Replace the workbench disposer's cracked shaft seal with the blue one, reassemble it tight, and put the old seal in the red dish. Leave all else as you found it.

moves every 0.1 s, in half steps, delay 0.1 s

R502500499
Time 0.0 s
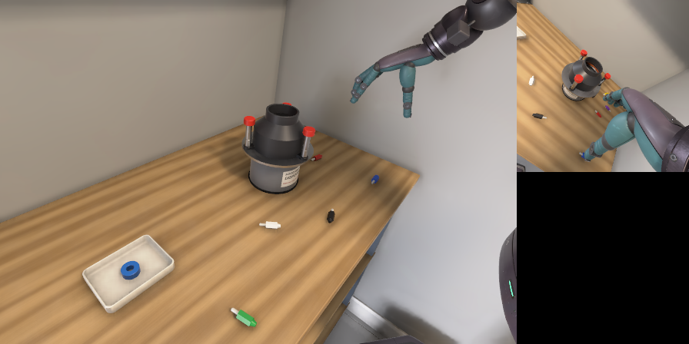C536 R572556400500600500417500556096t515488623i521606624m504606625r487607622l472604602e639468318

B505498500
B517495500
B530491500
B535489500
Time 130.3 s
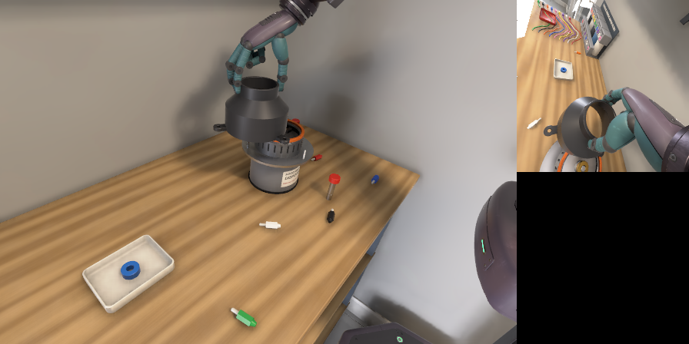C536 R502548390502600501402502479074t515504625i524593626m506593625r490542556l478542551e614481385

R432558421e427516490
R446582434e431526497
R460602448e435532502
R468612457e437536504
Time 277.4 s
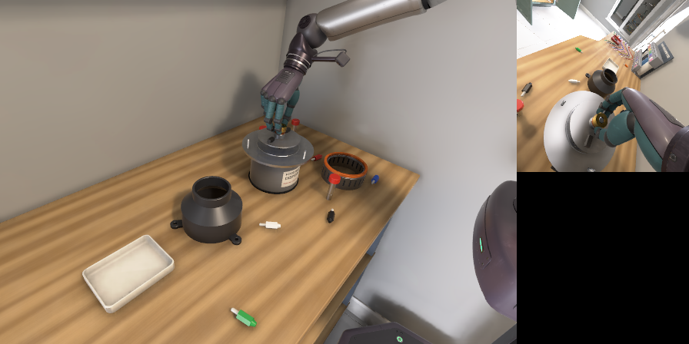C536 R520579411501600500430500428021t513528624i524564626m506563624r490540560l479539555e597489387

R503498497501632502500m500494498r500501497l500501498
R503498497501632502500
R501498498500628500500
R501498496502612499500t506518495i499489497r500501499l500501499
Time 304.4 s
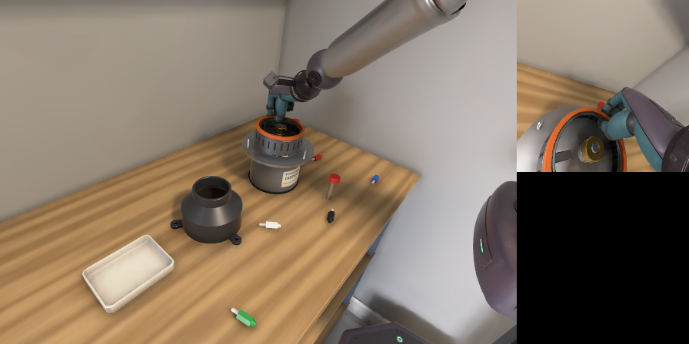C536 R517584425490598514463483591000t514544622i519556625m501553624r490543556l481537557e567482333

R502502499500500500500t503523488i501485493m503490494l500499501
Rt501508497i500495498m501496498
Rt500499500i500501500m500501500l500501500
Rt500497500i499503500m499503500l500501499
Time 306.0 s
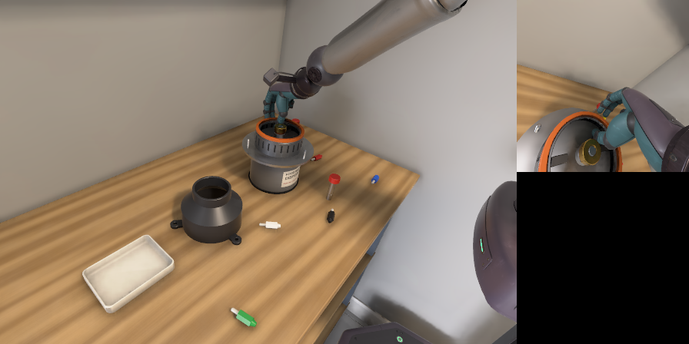C536 R516582426489598514463483591032t516521624i524568625m506568625r490541565l479539560e568481334

R503468495t499492501r500499501
R503454495t500496500
R503452497t501500500
R504466499t501509499
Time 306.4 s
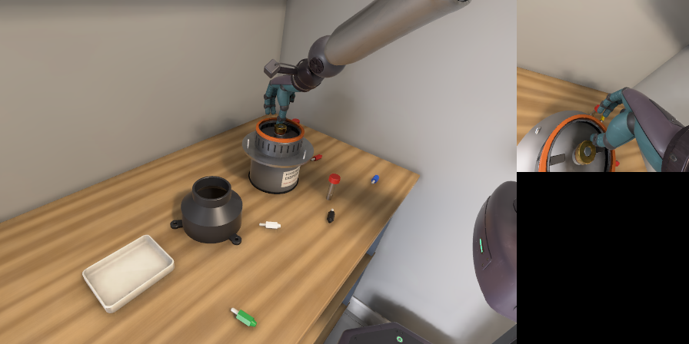C536 R517577425490598514463483591040t514513626i524568625m506568625r490540566l479539560e570479332

Rt501511499
hold
Rt500505499
hold
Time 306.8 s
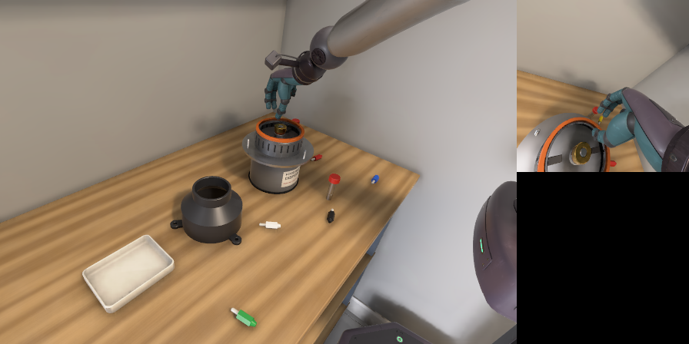C536 R517574425490598514463483591029t515524625i524568625m506568625r490540566l479539560e572478331

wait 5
R495486489498502501500t500487500i500513500m500513500
R484476471498504499500t500475500i500525500m500525500
R467478444498508499500t500467500i500530501m500533500
R455494423495512497500m500524500
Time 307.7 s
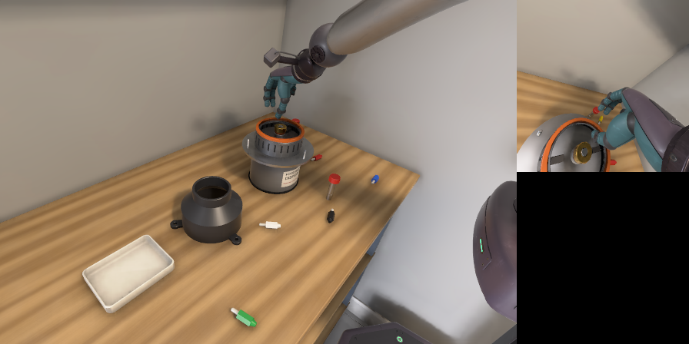C536 R516572423490599513464484592050t515515625i524580625m506579625r490540566l479539560e572477329

R445508409493514496500i500511499
R441516402493516496500i500505499
R441520402493516496500
R443526399493516496500
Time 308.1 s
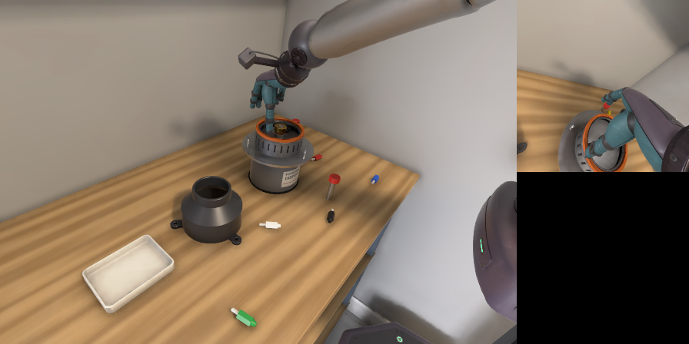C536 R506572408493599510471488595096t515491624i524602625m506603626r490540566l479539560e567483314

R443528401493516496500
R443532401493514496500
R442532403493514496500
R444534403491514498500
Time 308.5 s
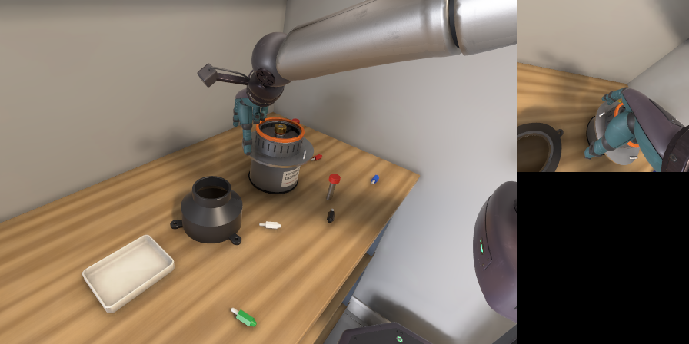C536 R496578389497600507480493598096t515490624i524604625m506603626r490540566l479539560e562493301

R444532405491514498500
R448534412491514498500
R462540433493510498500
R477546458496508499500
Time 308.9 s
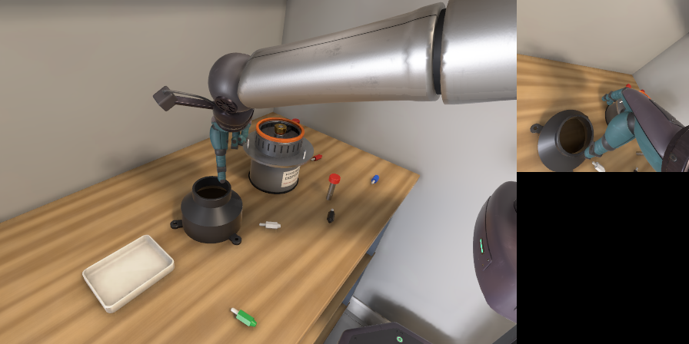C536 R486584372499600502489498599096t515490624i524604625m506603626r490540566l479539560e559502294

R491532482
R498516492
hold
hold
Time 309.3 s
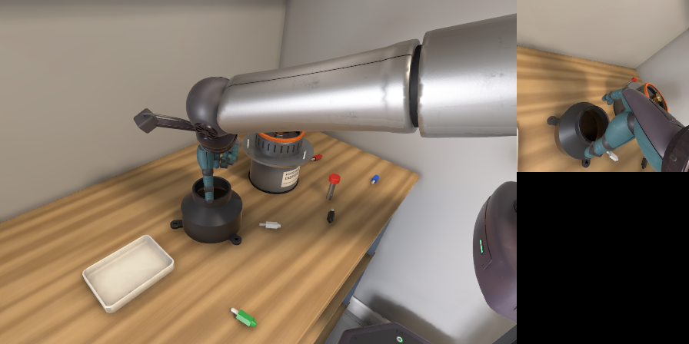C536 R482590366500600500493500600096t515490624i524604625m506603626r490540566l479539560e557507293

hold
R505514503
R505528503
R505538503
R502534501
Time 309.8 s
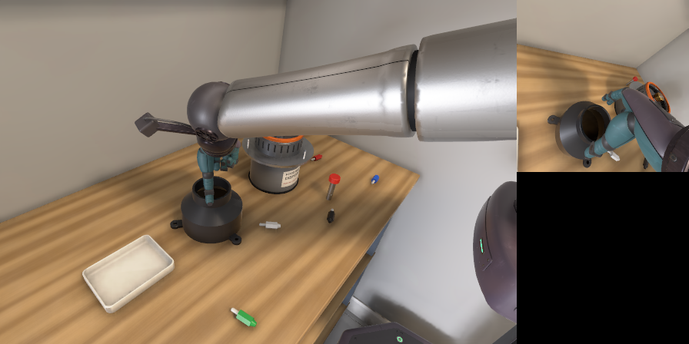C536 R482593366500600500492500600096t515490624i524604625m506603626r490540566l479539560e556508293

R504522501
R504510501
hold
hold
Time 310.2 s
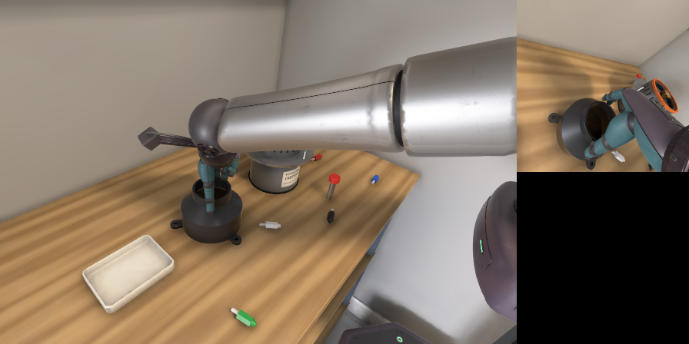C536 R483598366500600500492500600096t515490624i524604625m506603626r490540566l479539560e555510293

Rt500508501i500494501m500495500
Rt500514501i500488501m500489500
Ri500488500m500489500
Rt500510500i500491500m500488500
Rt500499500i500502500m500500499
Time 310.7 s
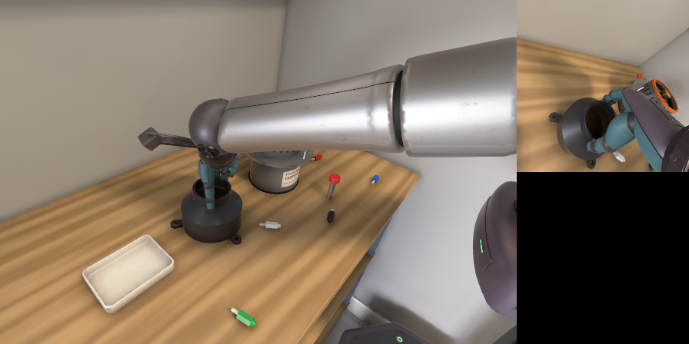C536 R483598366500600500492500600078t515501625i524593626m506594625r490540566l479539560e555511293

Rt500513501i499497501m500495500r500500499l500500499
Rt501528499i499489501m500489499r500500497l500500497
Rt502538496i499483500m500483498
R502494501m500482498r500500497l501500497
R502476501t502536495i499481500m499480498r500500497l501501497
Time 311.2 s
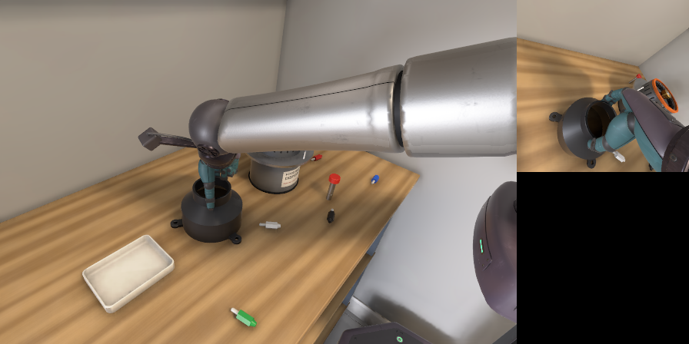C536 R483598366500600500492500600074t516504625i524593626m506594625r490540563l479539557e555511293

R504452501
R507420504r500500497l500500498
R510398508t501536495m500480498r500500497l500500498
R514384513
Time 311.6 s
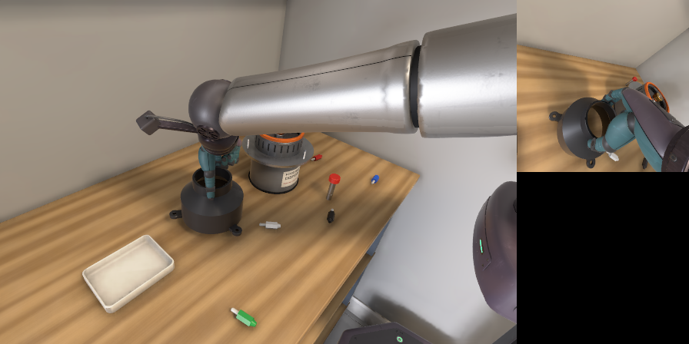C536 R483589367499600500492500600074t516504625i524593626m506593625r490540560l479540554e557507293

R517380516
R525380526500498500500r500501498l500501498
R532384535
R541390545
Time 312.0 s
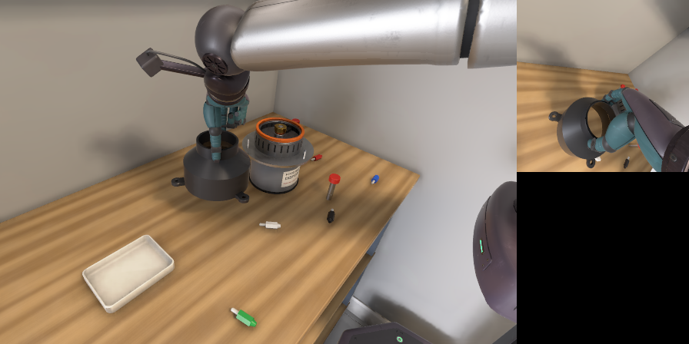C536 R486568370499600500492500600074t516504625i524593626m506593625r491540557l479540552e563496295

R549398553r499502499l500501499
R561420567
R570444579500498500500e528460528
R577468590e525464531
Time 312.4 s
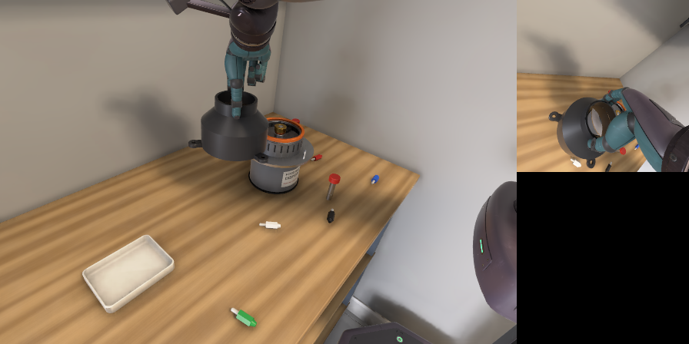C536 R495551380499600500491500600074t516504625i524593626m506593625r490542556l478542551e570485300

R582480592500498500500
R584490594500498500500
R584494594
R579500589502498499500
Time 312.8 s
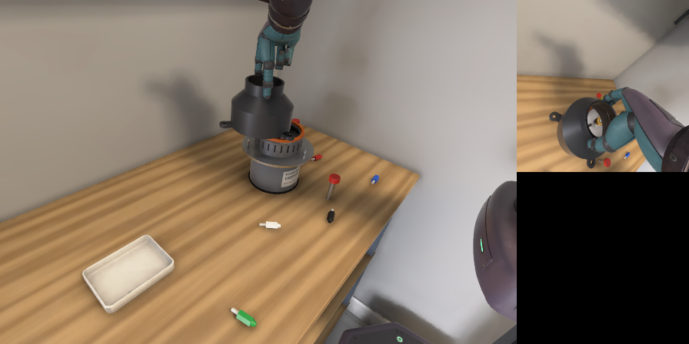C536 R508548397499600500490500599074t516504625i524593626m506593625r490542556l478542551e574479306

R571508581
R552524557
R531534533
R513528511
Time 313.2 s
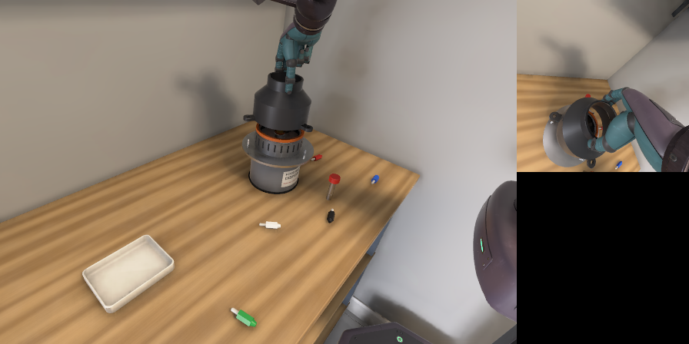C536 R520551410500600500489500599074t516504625i524593626m506593625r490542556l478542551e577475314

hold
R502500499500498500500
hold
hold
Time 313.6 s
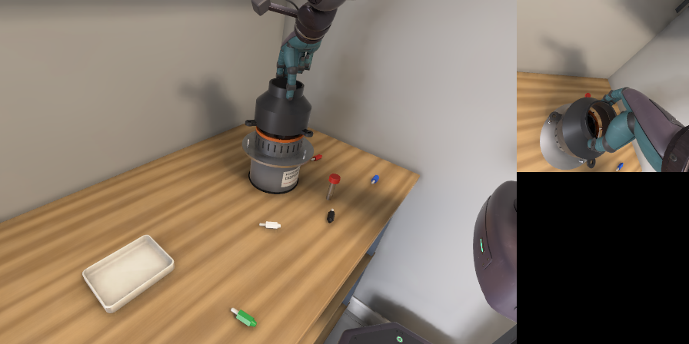C536 R520554411500600500489500599074t516504625i524593626m506593625r490542556l478542551e575476315

R504510499
R503524497
R503538497
R504540499
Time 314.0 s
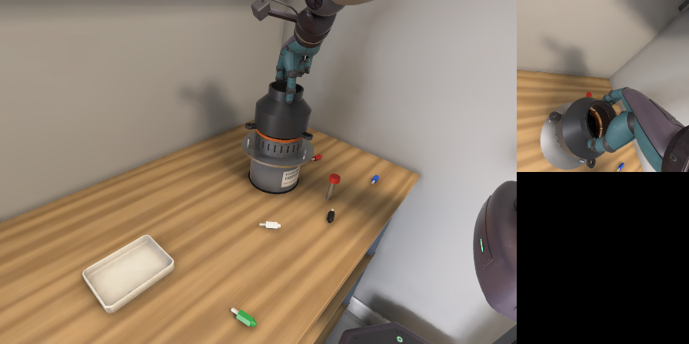C536 R520557411500600500488500599074t516504625i524593626m506593625r490542556l478542551e575476315

R504536499
R504532501
R504530499
R502528501
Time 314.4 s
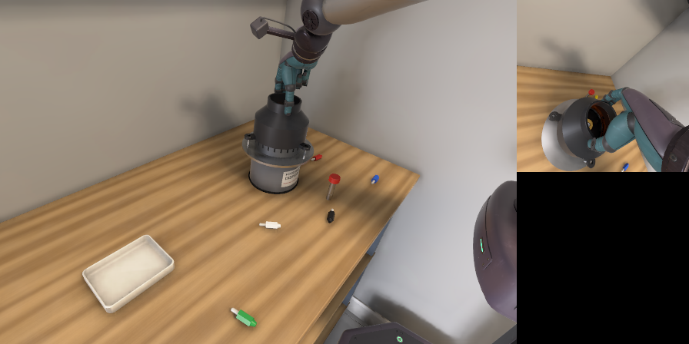C536 R520564411500600500488500599074t516504625i524593626m506593625r490542556l478542551e572478315

R502530501
R502530501
R502520499t500536495i498482500m500481498r500501500
R504510501
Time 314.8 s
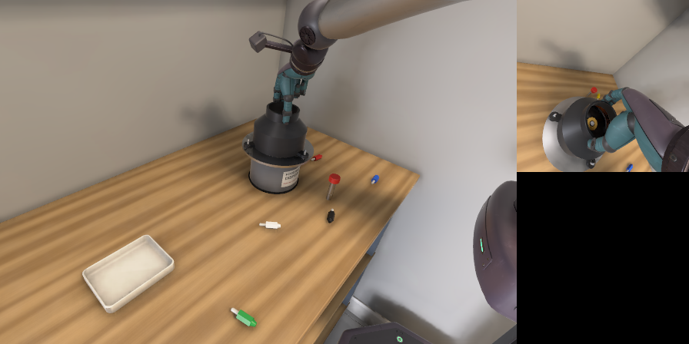C536 R520570411500600500488500599074t516504625i524593626m506593625r490542556l478542551e570480316

R504500501
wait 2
Rt500518500i499491501m500490500
Rt499500500i500499500m500499500
Rt500498500i500502500m500502500
Rt500496500i500504500m500504500
Rt500490499i500507500m500510500r500499502l500499501
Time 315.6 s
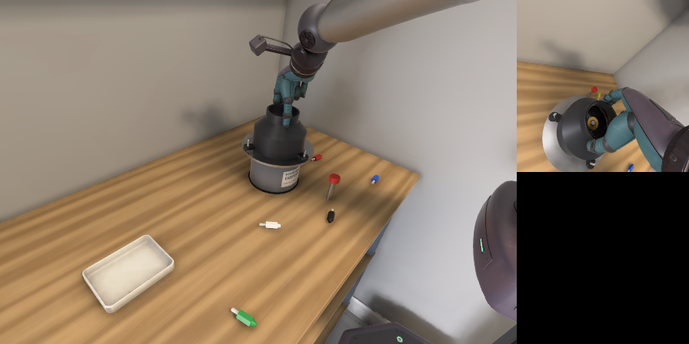C536 R520570411500600500488500599079t516501625i524594626m506595625r490543556l478542551e569480316

Rt499489499i500509499r500500504l501498505
Rt500493500i500505500m500505500r500499504l500499504
Rt500498500r500497504l501498504
R502490499r500498504l500499504
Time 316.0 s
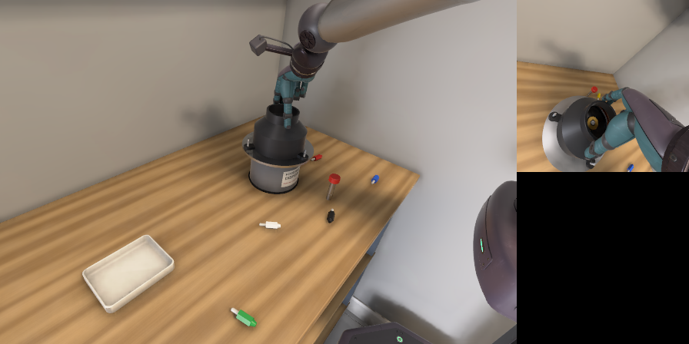C536 R520570411500600500488500599096t515490624i524604625m506603625r490542560l478540555e569480316

R502476499r500498504l501499504
R502460501r500500502l500501503
R502450501r500500502l501500502
R502456499r500500502l500500501
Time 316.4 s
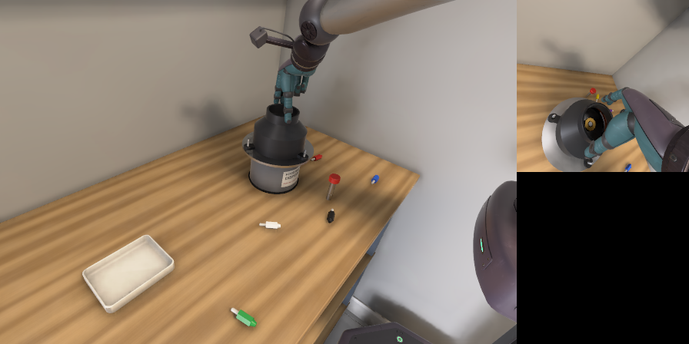C536 R520566411500600500488500599096t515491624i524601626m506603626r490540564l479539559e571479316

R502472499
hold
hold
R504500501
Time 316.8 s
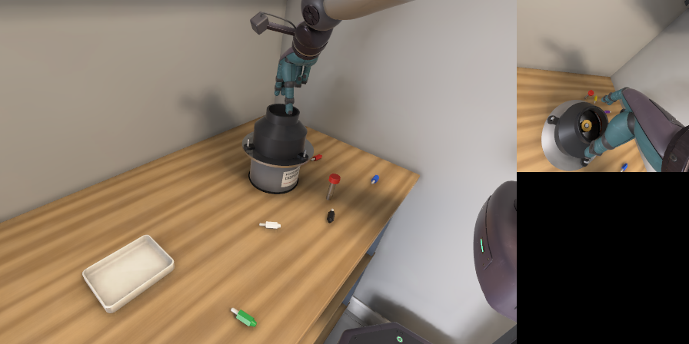C536 R520561411500600500488500599096t515491624i524601626m506603626r490540566l478539560e573477315

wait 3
Ri499502499m500493500
Rt499499500i496503499m499471494
Rt500498499i494505498m499448473
Rt500497499i493506498m500451456
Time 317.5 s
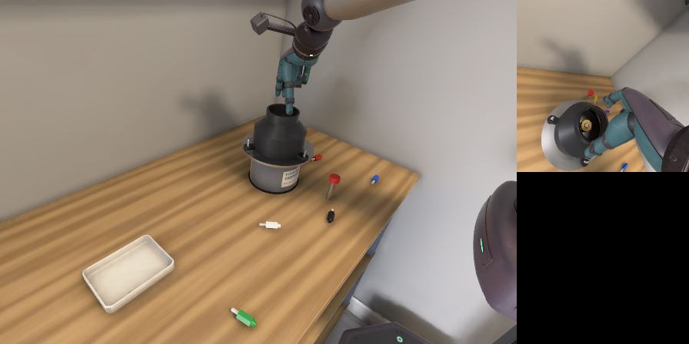C536 R520561411500600500488500599087t515490624i521601626m506585623r490540566l478539560e573477315

Rm499470460
Ri498502499m500491476
Ri499501500m501498490
Rm501499494
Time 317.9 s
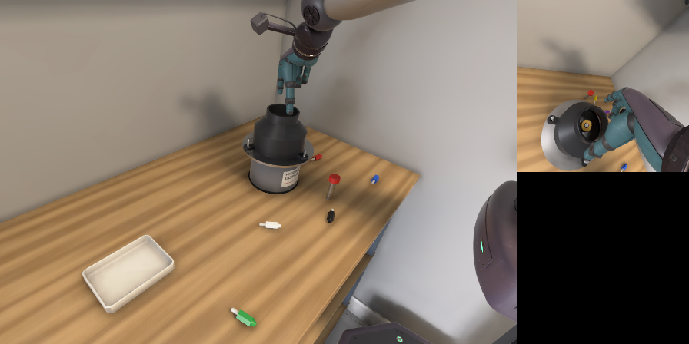C536 R520561411500600500488500599072t515488623i516605624m506544579r490540566l478539560e573477315

Ri499500500
R503498503500496500500t500510501i499495501
R500492516500480500500t500516501i500488501
R497486536498458501500t500515501i500488501
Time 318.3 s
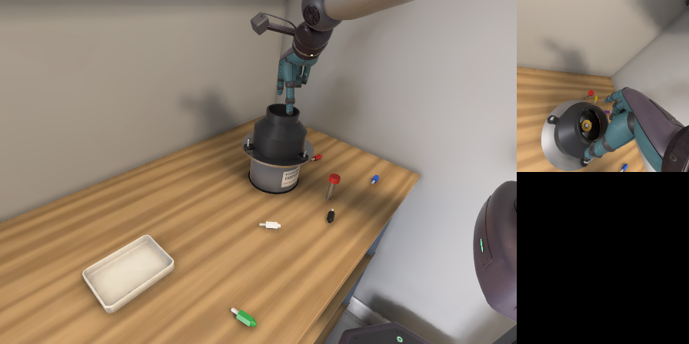C536 R520561411500600500487500599065t515493624i515602625m506543574r490540566l478539560e573477315

R493486553498438501500t500513500i500487500
R492490564498426501500t500514500i500488500e552466613
R490498567501422502500t500514500i500487500e548480620
R490508565501422502500t500506500i500487500e547492626
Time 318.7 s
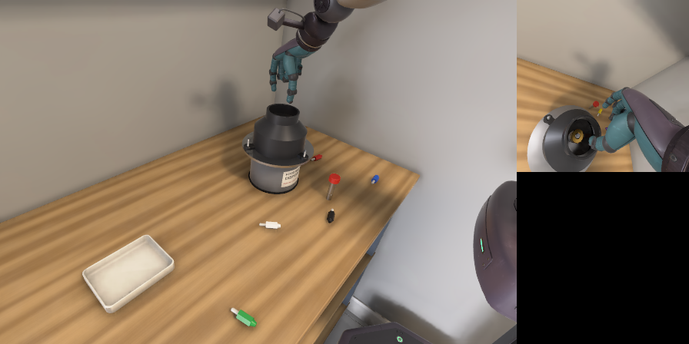C536 R519560420501600499451501587038t515511624i515585625m506543574r490540566l478539560e580471330

R492514564501424502500t500503500i500495500e547502633
R492524564501424502500t500502500i500495500e542518638
R491550568501418504500e533544651
R488576573499412504500t500503500e522574664
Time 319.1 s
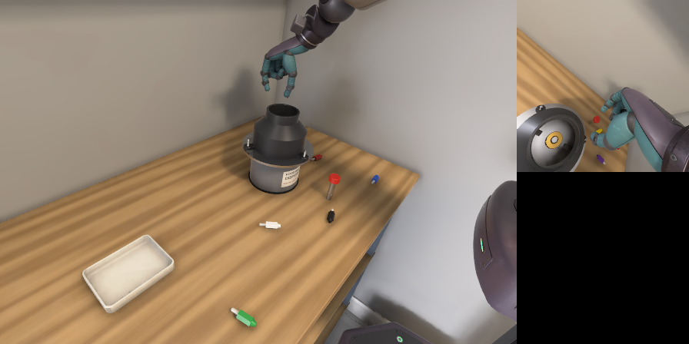C536 R516563431502600500417501555028t515517624i515576625m506543574r490540566l478539560e588471353

R487596578499408504500t500504499i500495499r500501500
R487600578499410502500t501516497i502484497m500500498r500501498l501501498
R488598573499414502500t500507499i500493499m500501500r500501500l501500500
R490594565499420502500t499497501i499505501m500500501
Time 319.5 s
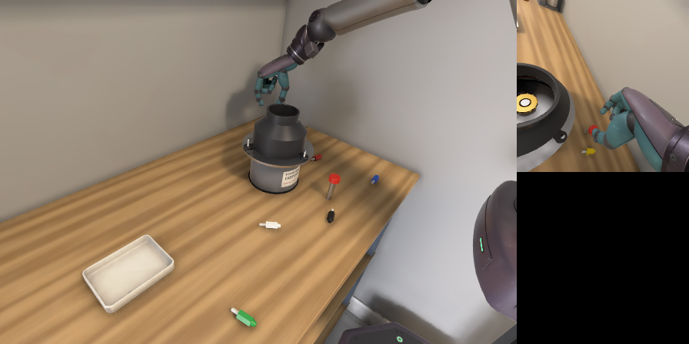C536 R513579445501600500400501503013t516526623i516565624m506543573r490540565l479539559e589487381

R496586547501440502500r500500501l500500501
R499576529501462502500
R501548512501482502500
hold
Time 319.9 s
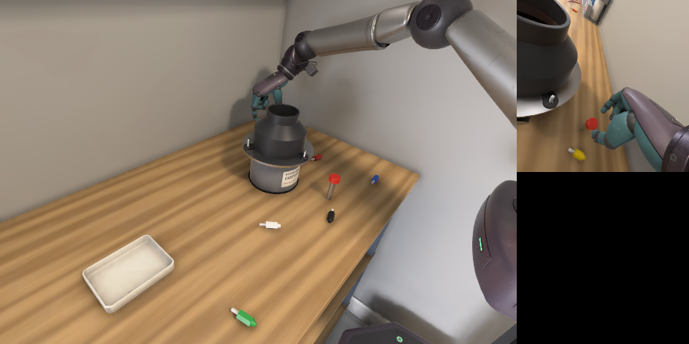C536 R512594454500600500405500468024t514520624i515574625m507543575r490541566l479539559e586512397

hold
R499498498500500500500
hold
R501500498
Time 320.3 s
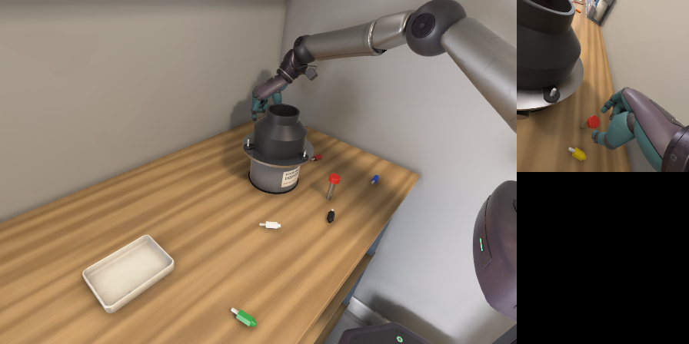C536 R512596454500600500406500467024t514519625i515574625m507543575r490541566l479539559e586516399

hold
R501510496
R500522494
R500532492
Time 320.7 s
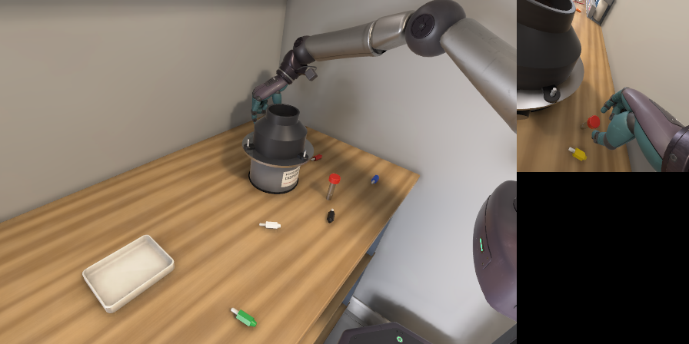C536 R512597454500600500406500467024t514519625i515574625m507543575r490541566l479539559e586516399

R501532496
R501520498
hold
hold
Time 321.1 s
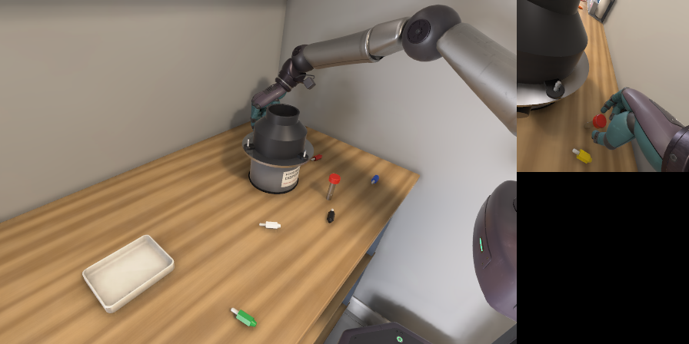C536 R512602453500600500406500467024t514519625i515574625m507543575r490541566l479539559e585519399

hold
hold
hold
R499498496
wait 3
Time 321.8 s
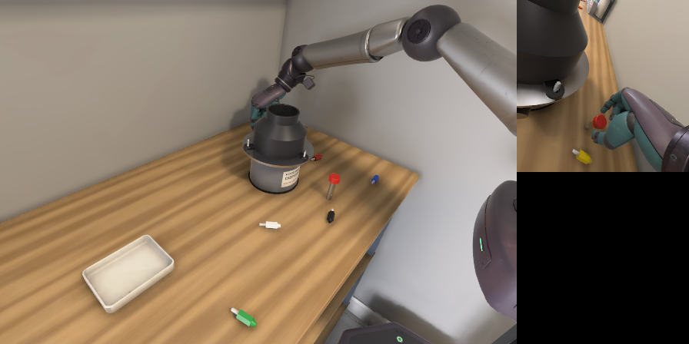C536 R512602453500600500406500467024t514519625i515574625m507543575r490541566l479539559e585519399

hold
Rt500512500i500489500
Rt500513500i500488500
Rt501513500i501487500
Rt501504499i501496499m500500499
Rt502510497i502490497m500500497r500500498l500500498
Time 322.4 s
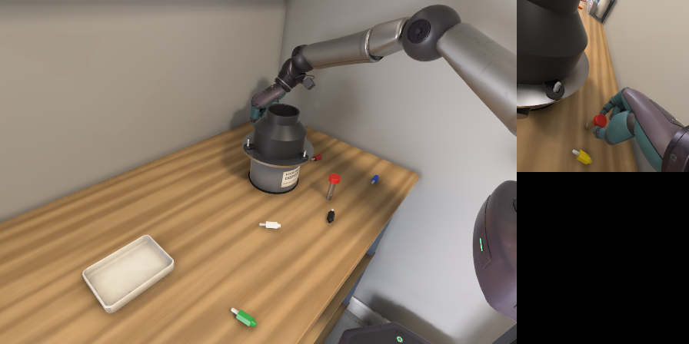C536 R512602453500600500406500467012t514528625i515566626m507543575r490541566l479539559e585519399

Rt502516494i503484494r500500497
R501486498t501517494i502484494m500500497l501500497
R501464498t501518494i502482494m500500497r500500497
R499436490500494500500m500500497r500500497l501501498
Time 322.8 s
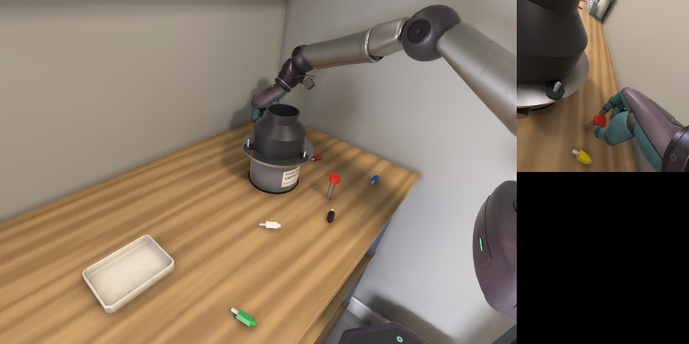C536 R512602453500600500406500467010t515529624i516565625m507543572r490540563l479539557e585519399

R495412474500482500500t502518495m500500497l500500498
R492398454500470500500i503483495m500500497r500500497l500500498
R489390441500460500500
R486388431500454500500m500500497r500501497l500501498
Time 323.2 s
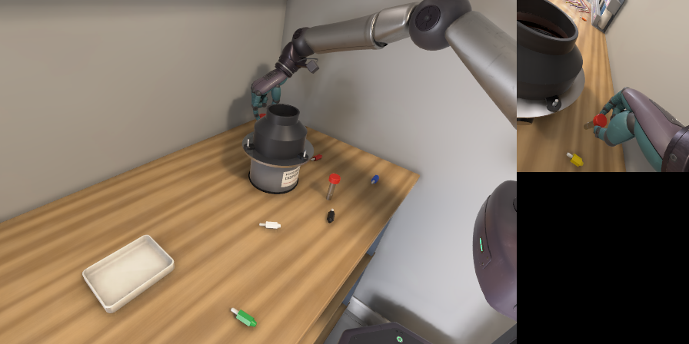C536 R511588449500600500409500458010t515529624i515565625m507544568r490540560l479540555e586512397

R483390426500450500500
R482394422500446500500m500500497r500501498l500501498
R483398418499442498500
R481406410499438498500m500501498r499501498l500501498
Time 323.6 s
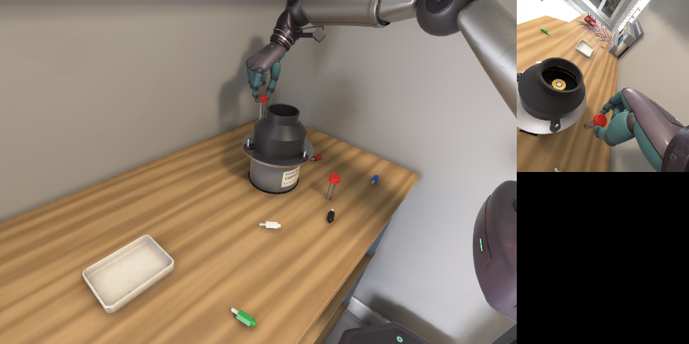C536 R508569437499600501425500433010t515529624i516565625m507544565r490541558l479541553e584506392

R478418400499432498500
R476442393500424500500
R476476384498420501500
R478514392498426499500
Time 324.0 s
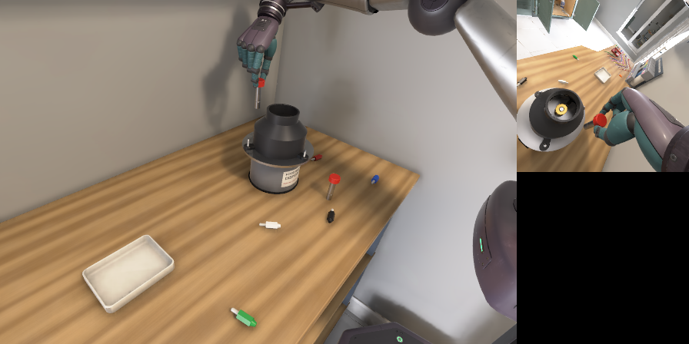C536 R504554420500600501459501409011t515529624i516565625m507544563r490542556l478542551e576506386

R485550419499444498500
R491566451499466498500
R498566478
R502550493
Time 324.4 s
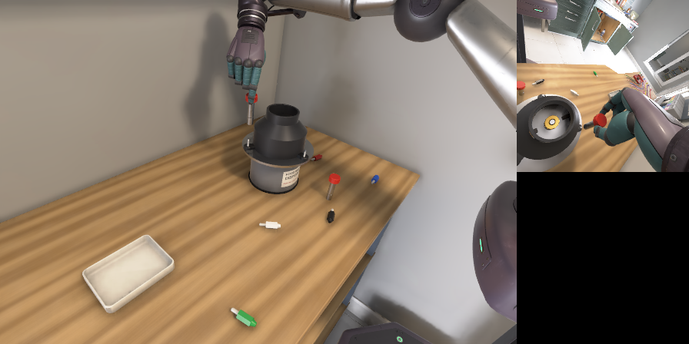C536 R500560405500600501495501400011t515529624i516565625m507545563r490542556l478542551e569508381

R504528499
hold
hold
R502498499
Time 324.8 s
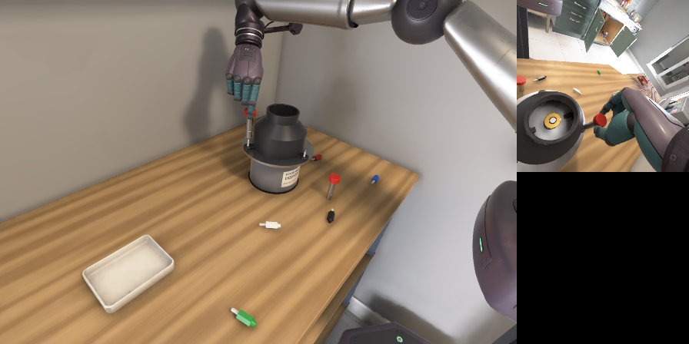C536 R500567404500600500497500400011t515529624i516565625m507545563r490542556l478542551e569508381

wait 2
R502504501
R503512503
R503518503
R503518503
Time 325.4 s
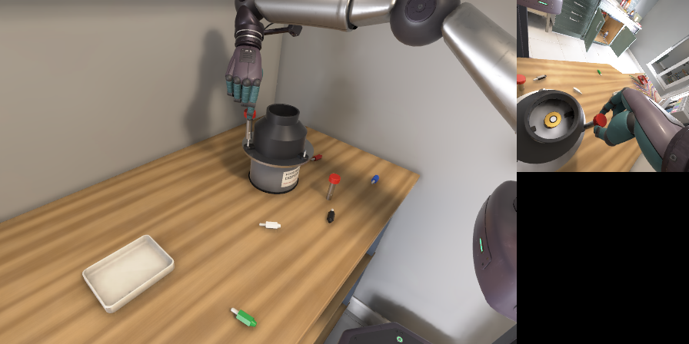C536 R500568404500600500497500400011t515529624i516565625m507545563r490542556l478542551e569509381

R503520503
R503520503e491512498
R503514503
hold
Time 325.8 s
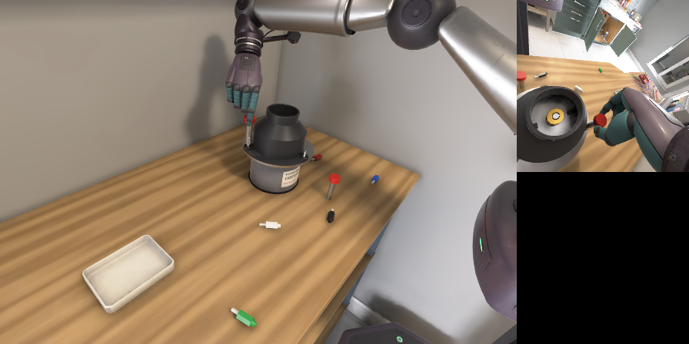C536 R500572405500600500497500400011t515529624i516565625m507545563r490542556l478542551e568511382

R502500499501498502500
hold
hold
R502500499500512500500
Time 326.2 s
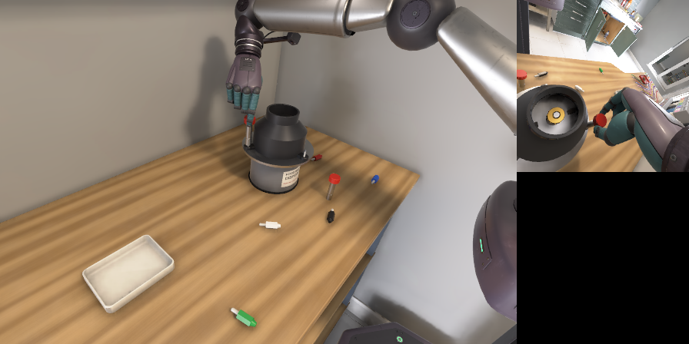C536 R500572405500600500498500400011t515529624i516565625m507545563r490542556l478542551e568511381

R502500499500528500500
R502500499500562500500
R502500499500592500500
R502500499500614500500
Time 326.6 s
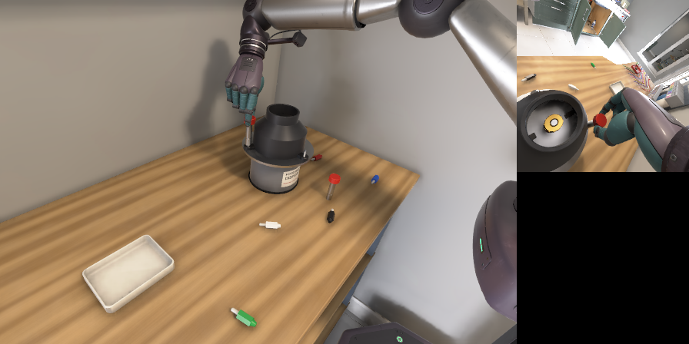C536 R500572405500600500474500403011t515529624i516565625m507545563r490542556l478542551e571506382

R502500499501620502500
R502500499502622501500e554400436
R502500499502622501500
R502500499502622499500
